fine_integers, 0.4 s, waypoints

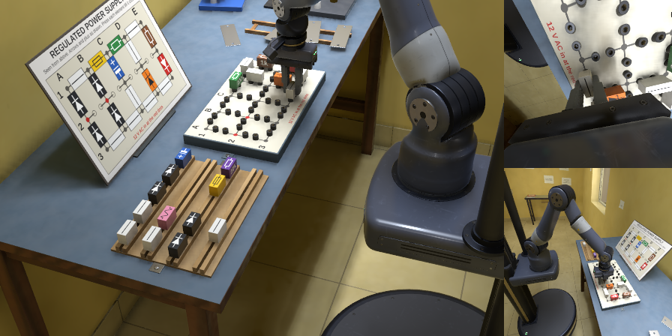R 436 -241 39, 0 0 -100, 100 -2 0, 19. Base. Camera 6 1090 909, 30 -72 -62, -94 -35 -4
43566,-24114,3914,22393,22012,-75,1866,0,0,0

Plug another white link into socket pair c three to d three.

43598,-24130,4248,22399,22015,-73,2866,7,-3,0
